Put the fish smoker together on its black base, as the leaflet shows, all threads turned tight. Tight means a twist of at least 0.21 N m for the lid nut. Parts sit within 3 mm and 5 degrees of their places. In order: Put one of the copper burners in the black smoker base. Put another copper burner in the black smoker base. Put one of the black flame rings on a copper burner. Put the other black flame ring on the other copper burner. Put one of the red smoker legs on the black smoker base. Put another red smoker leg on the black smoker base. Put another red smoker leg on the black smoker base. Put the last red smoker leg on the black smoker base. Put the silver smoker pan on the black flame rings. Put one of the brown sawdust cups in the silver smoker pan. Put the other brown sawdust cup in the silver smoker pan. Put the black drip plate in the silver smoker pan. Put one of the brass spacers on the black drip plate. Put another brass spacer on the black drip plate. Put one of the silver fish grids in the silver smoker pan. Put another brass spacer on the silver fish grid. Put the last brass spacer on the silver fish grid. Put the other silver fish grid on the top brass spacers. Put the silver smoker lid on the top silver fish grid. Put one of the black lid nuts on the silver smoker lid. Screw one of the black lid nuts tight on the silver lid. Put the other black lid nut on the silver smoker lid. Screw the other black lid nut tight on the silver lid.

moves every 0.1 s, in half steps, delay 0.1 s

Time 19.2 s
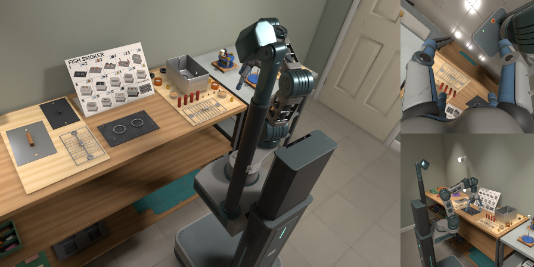C543 R579686542500600500417500444160t500407658i593500658m500593658r407500658e599643476

hold
R500494500
R500482500e500482500
R500464500e500464500
R500452500e499454502
R500448500e499456502
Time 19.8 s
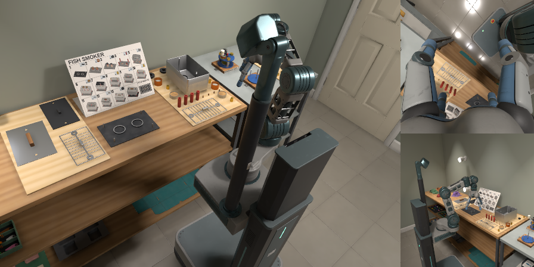C543 R579680541500600500417500444160t500407658i593500658m500593658r407500658e598639476

R500452500e499458502
R500458500e500458500
R500464500e501458498
R500476500e502462497
hold
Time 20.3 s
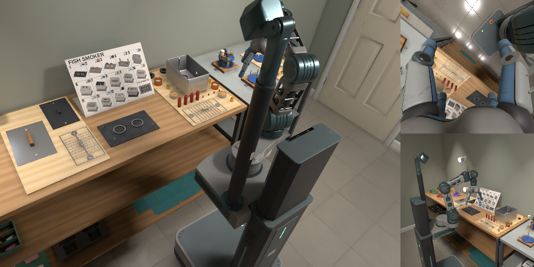C543 R579669542500600500417500444160t500407658i593500658m500593658r407500658e598628476

hold
hold
hold
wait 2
R493502503
R485506510500502500500
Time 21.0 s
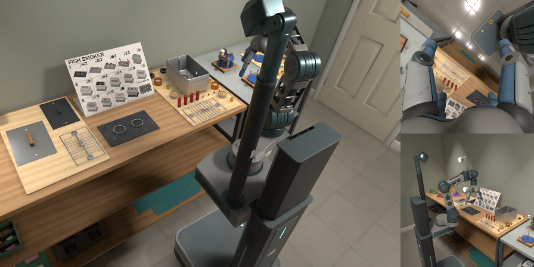C543 R579668542500600500417500444160t500407658i593500658m500593658r407500658e598625476

R474510517500506500500
R462516521500508500500e479500523
R450520526500508500500e472500527
R436524529500510500500e467498532
R423530531500512500500e461498535
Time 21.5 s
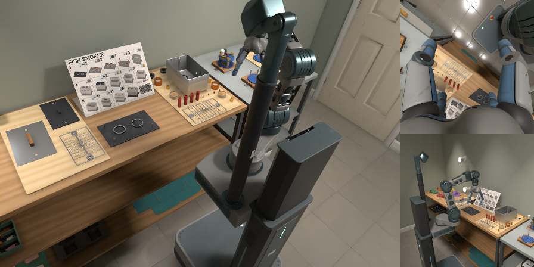C543 R571672546500600500415500448160t500407658i593500658m500593658r407500658e595625481

R412534529500514500500e454498538
R401538525500516500500e448498536
R393540519502518501500e440498534
R383544512502518501500e433500530
R376546500502518501500e427500524
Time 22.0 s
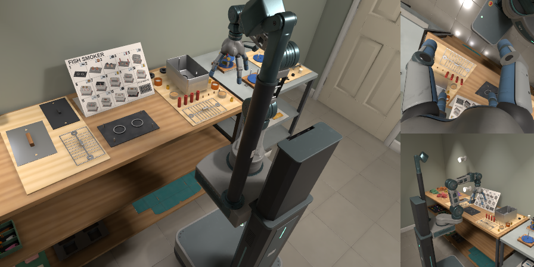C543 R547681553500600500408500461160t500407658i593500658m500593658r407500658e581625491

R373548489500520500500e423498519
R371550478500520500500e418498512
R371550467502520501500e418498504
R373550454502520501500e419500495
R381550445502518501500e421500488
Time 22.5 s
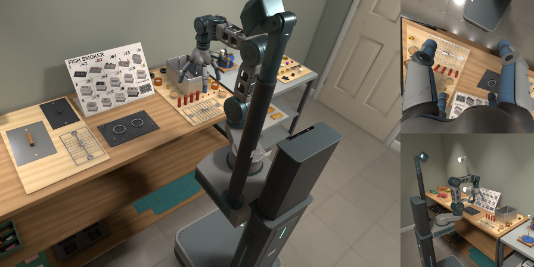C543 R513694550501600500402501478160t500407658i593500658m500593658r407500658e560624496

R389548436499518502500e424500480
R398546429499518502500e428500476
R408544424502518501500e436500471
R420542424502516501500e443500466
R431538424499514502500e449500465
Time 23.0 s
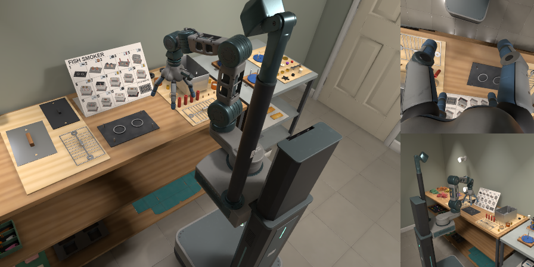C543 R484707533501600500400501496160t500407658i593500658m500593658r407500658e540624491

R443534428499514502500e455500466
R453528434502512501500e464500467
R462524442500510500500e471500471
R473520451500508500500e477500477
R480516463500506500500e484500481
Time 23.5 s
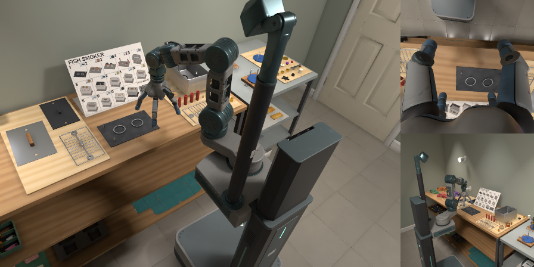C543 R469716514500600500400500508160t500407658i593500658m500593658r407500658e528624482

R488510474499504502500e490500485
R494504487
hold
R500500500500500500500
hold
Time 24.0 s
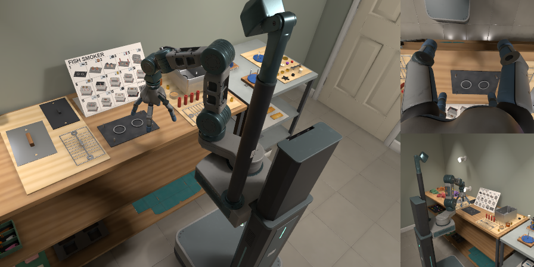C543 R466718508500600500401500512160t500407658i593500658m500593658r407500658e526624479

hold
B498500498
B490500487
B477501470
R504498500 B464502452
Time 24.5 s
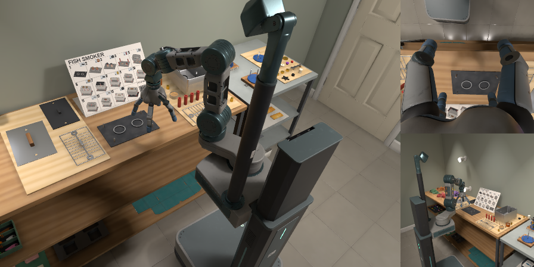C543 R468719508500600500401500513160t500407658i593500658m500593658r407500658e527624478

B456502442
B453503439
R500500500 B455502442
B462502452
B473501467
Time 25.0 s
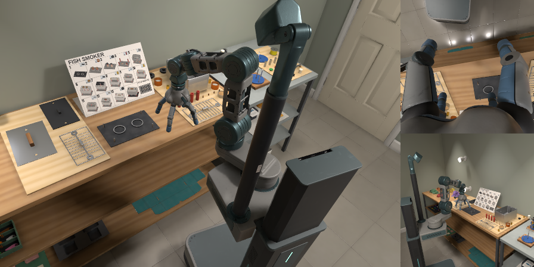C543 R495718509500600500406500534160t500407658i593500658m500593658r407500658e546624468

R498502501 B488500484
R496502499 B503500494
B518500487
B532500472
R502500507 B544499459
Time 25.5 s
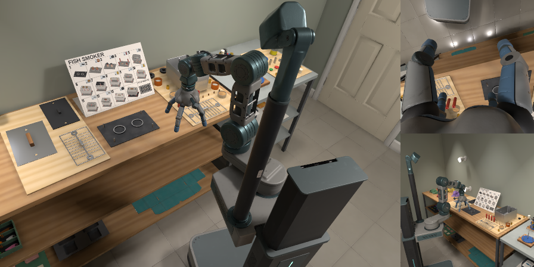C543 R503718511500600500409500540160t500407658i593500658m500593658r407500658e551624466

B553498451
R501500504 B558497447
B560497448
B557497451
B551498457
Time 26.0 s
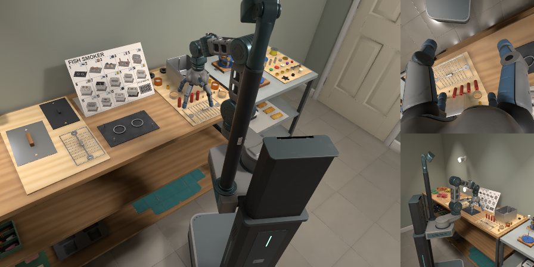C543 R515719554500600500417500556160t500407658i593500658m500593658r407500658e554624501

B542498465
B530499476
B515500488
R498498494 B505500502
B504500514
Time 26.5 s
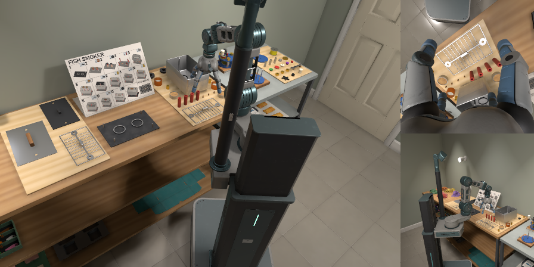C543 R527719582500600499424500566160t500407658i593500658m500593658r407500658e559624524

B510500528
R498502502 B515500540
B520501551
B523501561
R498500500 B526501568
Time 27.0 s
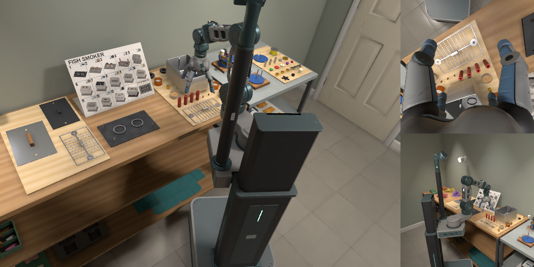C543 R513718580500600500417500556160t500407658i593500658m500593658r407500658e552624527

B528502572
B529502575
B529502575
B528502572
B526502568
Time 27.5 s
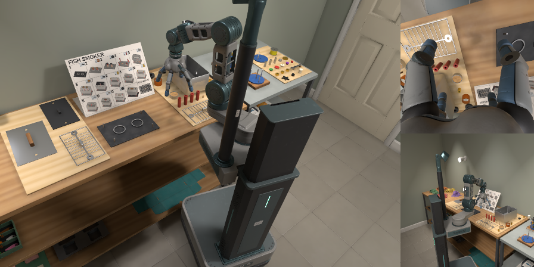C543 R483719573500600500405500532160t500407658i593500658m500593658r407500658e535624532

B524501561
B521501551
R502500501 B516501541
B511501529
R503498499 B506500515
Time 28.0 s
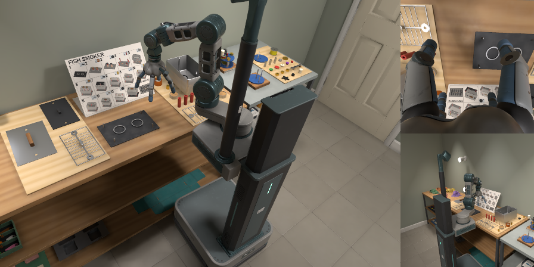C543 R461719561500600500401500511160t500407658i593500658m500593658r407500658e521624532

R502500504
hold
hold
hold
R502500516t500504500i496500500m500496500r504500500
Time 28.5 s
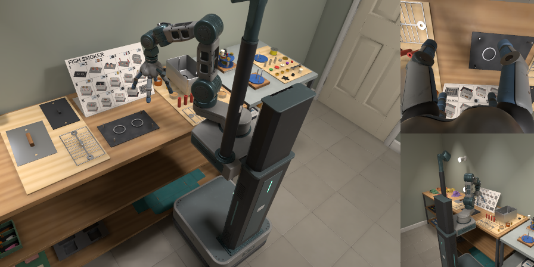C543 R459719560500600500400500508160t500407658i593500658m500593658r407500658e519624532

R506500535t500512500i488500500m500488500r512500500
R514502562497504501500t500512500
R526502584494506501500t500511499i489500499m500489499r511500499
R537502596493506503500t500511499i489500499m500489499r511500499
R546500597493504503500t500512500i489500500m500489500r511500500
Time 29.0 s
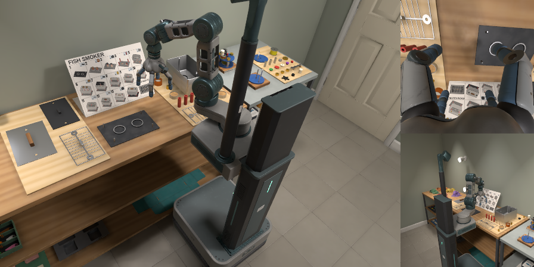C543 R462719571500600498401500510141t500420658i581500658m500581658r419500658e518625539

R550500595494504501500t500513500i488500500m500488500r512500500
R552502596494506501500t500513500i488500500m500488500r512500500
R548502598494506501500t500512500i488500500m500488500r512500500
R541502601494506501500t500512500i488500500m500488500r512500500
R526502603494506501500t500512500i488500500m500488500r512500500
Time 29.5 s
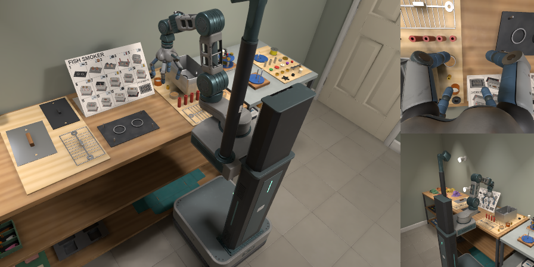C543 R475719597498600492401499515104t500441657i563500657m500563657r437500657e521626554

R509504604494506501500t500512500i488500500m500488500r512500500
R486504601494506501500t500511500i488500500m500488500r512500500
R465504594494504501500t500505500i489500500m500489500r511500500
R449514581496504499500t500503500i495500500m500495500r505500500
R444528566497504501500t500501500i499500500m500499500r501500500
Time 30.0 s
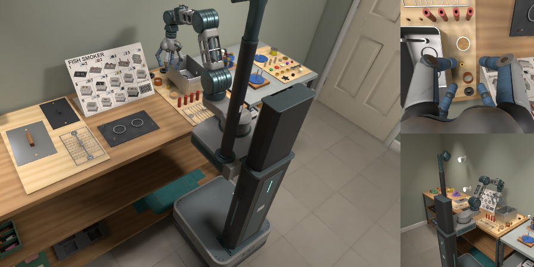C543 R475720624497599486402500519069t500457657i546500658m500546658r454500658e516636577

R449536548498504503500t500505499i494500499m500494499r506500499
R456538534498504503500t500501500i499500500m500499500r501500500
R461540527t500504499i493500498m500493498r507500498e482582557
R468544520499502502500t500498500i500500501m500500501r500500501e493566543
R480546513i500500501m500500501r500500501e497532522
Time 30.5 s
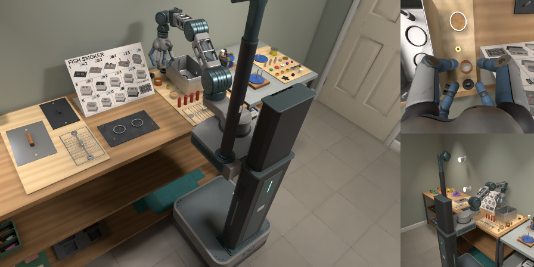C543 R462729636497599483402501522061t500461657i541500657m500541657r459500657e508656595

R489534505t500498501i502500501m500502501r498500501e499506504
R494522501e498496496
R498510503e499496494
Re501498496
hold
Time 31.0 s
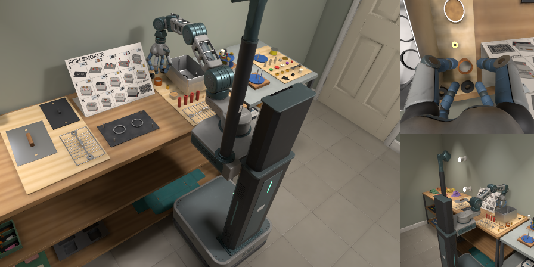C543 R460737638496598482403500523063t500459658i541500658m500541658r459500658e507660597

hold
R497504498502500504500
R497512498506502509500
R500522500510502514500
R501530503513502516500
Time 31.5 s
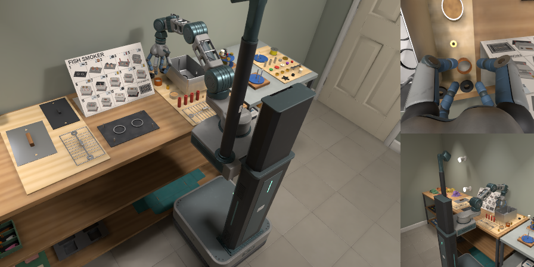C543 R459739638493599485403496523063t500459658i541500658m500541658r459500658e509657596

R501544503511502509500
R500554500
R498556499
R499546502
R500532500
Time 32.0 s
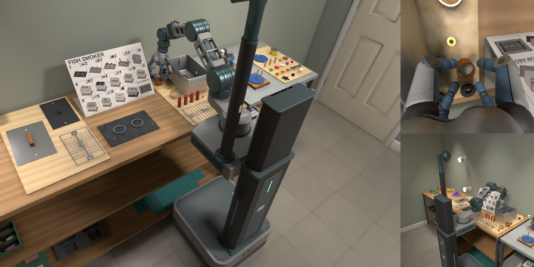C543 R459750638486599491404488524063t500459658i541500658m500541658r459500658e510655595

R500520500
R500510500
hold
hold
R500502500t500505500i494500500m500494500r506500500
hold
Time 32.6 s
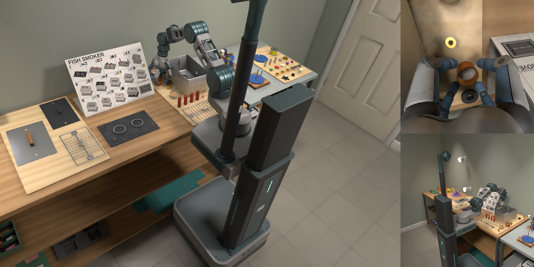C543 R459756638486599491404488524063t500459658i541500658m500541658r459500658e509657596

Rt500505500i494500500m500494500r506500500
Rt500505500i494500500m500494500r506500500
Rt500505500i494500500m500494500r506500500
Rt500505500i494500500m500494500r506500500
R501498498t500503499i494500498m500494498r505500498
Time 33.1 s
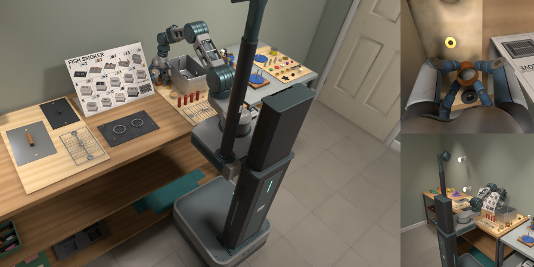C543 R459756638486599491404488524047t500467658i533500658m500533658r467500658e509657596

R500494500t500509496i486500494m500486494r514500494
R500482500t500514494i478500490m500477490r522500490
R500466500t500515493i476500489m500476489r524500489
R500442500t500514494
R503422499
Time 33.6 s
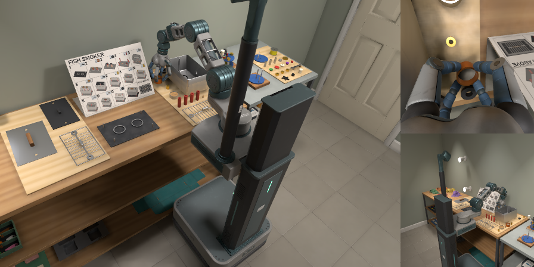C543 R459751638486599491404488524044t500469657i531500657m500531658r469500657e509655595

R507414493
R514420483
R527436463499500502500e540448469
R543456442
R553480423502500501500
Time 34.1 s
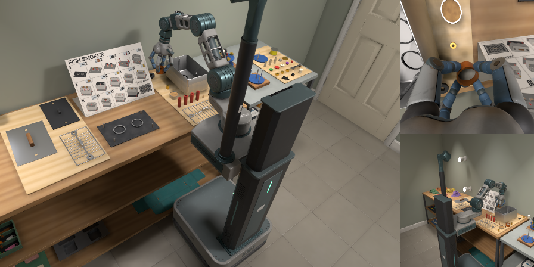C543 R463731633485599492404487524044t500469657i531500657m500531658r469500657e516644589

R550500409502500501500
R541512400502500501500
R535516399
R520516393500500500500
R500516390500500500500
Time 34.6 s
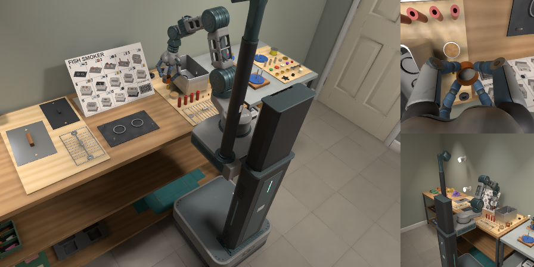C543 R474732608483598494404485524044t500469657i531500657m500531658r469500657e528630572

R482516393502500501500
R467516397
R451514403502500501500
R439516410
R431516416502500501500
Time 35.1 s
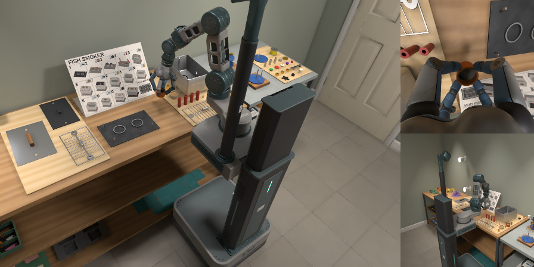C543 R466737581482598496404483524044t500469657i531500657m500531658r469500657e527626558

R427516421502500501500
R423514423
R422514425502500501500
R420516426502500504500
R421516424502500504500
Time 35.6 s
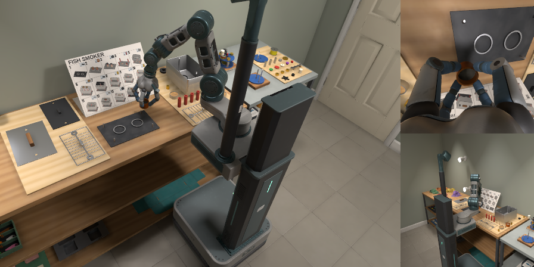C543 R446741560481598498405482524044t500469657i531500657m500531658r469500657e511628549

R423514423503500502500
R427514421503500502500
R435514421
R444514425502500504500
R461518436
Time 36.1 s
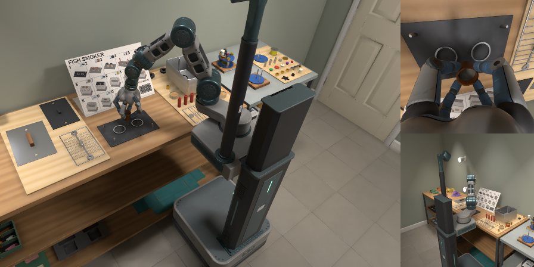C543 R427745539479598500405480524044t500469657i531500657m500531658r469500657e495632538

R475522447
R485518468
R494514484
R499508494
hold
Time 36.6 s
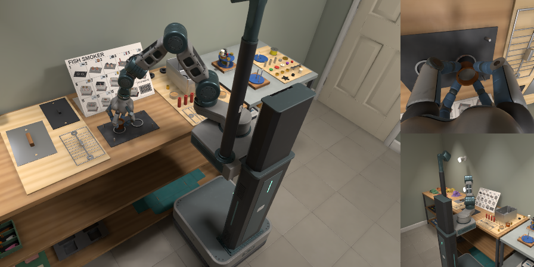C543 R421750529478598501405479523044t500469657i531500657m500531658r469500657e487636531

R500498500
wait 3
R499504497
R498510496503500499500
R497510493
R499508494
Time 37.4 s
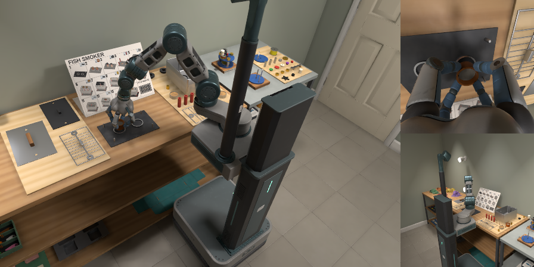C543 R421751529478598501405479523044t500469657i531500657m500531658r469500657e486636530

R501508498
R500508500
R503506495
R505502492
R505502496495500497500
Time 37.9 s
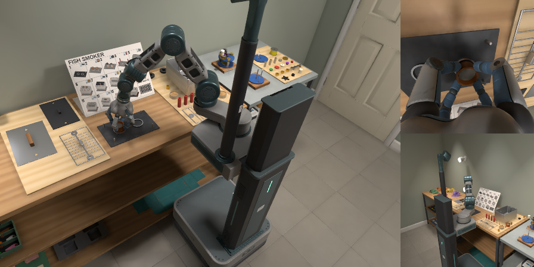C543 R421753528479598502405479523044t500469657i531500657m500531658r469500657e485637529

R499504502491500492500
R497506505488500490500
R496508507487500491500
R497510505492500495500
R499510504
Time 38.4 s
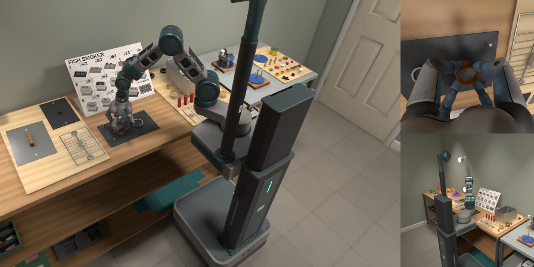C543 R421755528485599494404486525044t500469657i531500657m500531657r469500657e482640532

Rt500513495
hold
R500502500
hold
Rt500510497i482500493m500482493r518500493
R500500500t500503499i494500498m500494498r506500498
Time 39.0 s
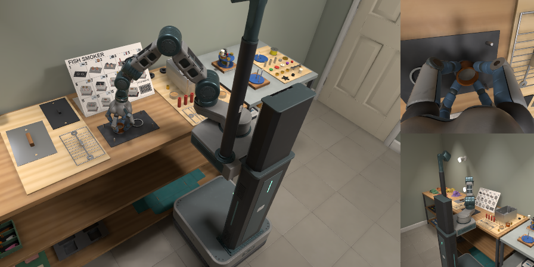C543 R421756528486599493404488525045t500468657i532500658m500532658r468500658e481641533

Rt500499500i501500500m500501500r499500500
R500498500t500497500i503500500m500503500r497500500
R500496500t500495500i505500500m500505500r495500500
R500484500t500491500i509500499m500509499r491500499
R502468501t500494501i507500500m500507500r493500500
R508446505t500497500i504500500m500504500r496500500
R517430514
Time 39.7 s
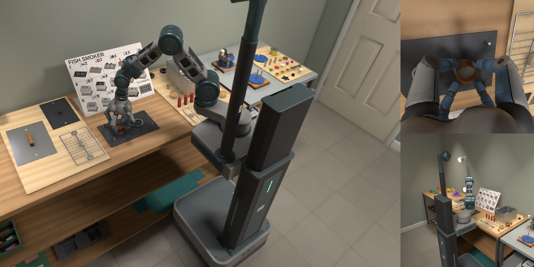C543 R421752528485599493404488525062t500459657i540500657m500540657r460500657e483639533

R539434532498502499500
R560452551
R573468567497502498500
R580476572498502496500
R583478574498504496500
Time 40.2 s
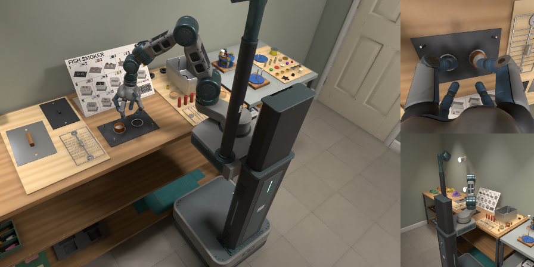C543 R432738538485599492404488526063t500459657i541500657m500541658r459500657e499630539

R584480572
R584480572497502498500
R583480574498504496500
R583480574498504496500
R584480572
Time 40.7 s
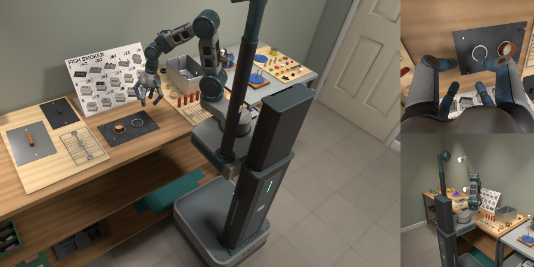C543 R455732558487599490405490529063t500459657i541500657m500541658r459500657e519626547

R585480575498502496500
R583478574498504496500
R583480574
R584480572499502497500
R584480572497504498500
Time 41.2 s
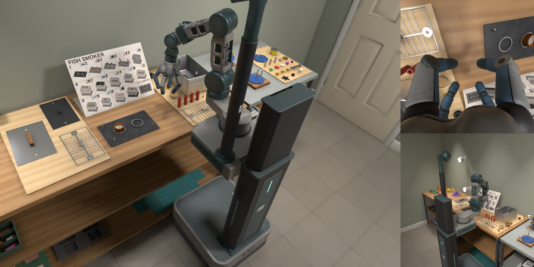C543 R477727577488599489405492532063t500459657i541500657m500541658r459500657e536624552

R582480573497504498500
R583480574
R583482574499502497500
R583486574498504496500
R583490574498504496500
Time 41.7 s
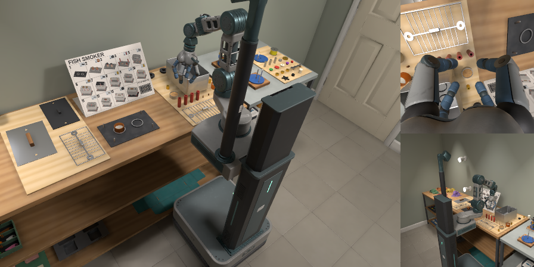C543 R500722597489599487406494534063t500459657i541500657m500541658r459500657e547624556

R585492575
R586494573499504497500
R584498572498504496500
R583504574
R583512574499502497500
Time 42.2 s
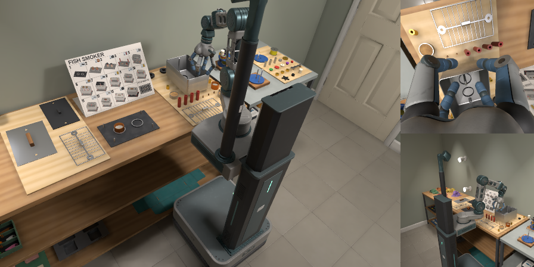C543 R523720616491599485407497537063t500459657i541500657m500541658r459500657e554625566

R583520571499504497500
R576528567499504497500
R564534559
R545548541501502498500
R525562521
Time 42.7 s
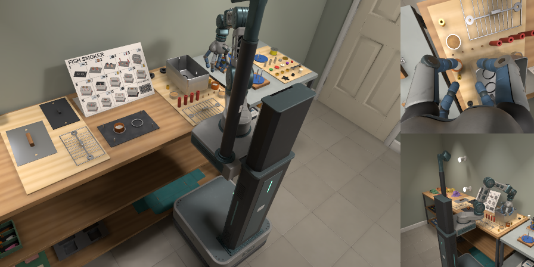C543 R544725634492598484408499539063t500459657i541500657m500541658r459500657e560630581

R509568508
R502562501
R498544499
R498526499
R498512499
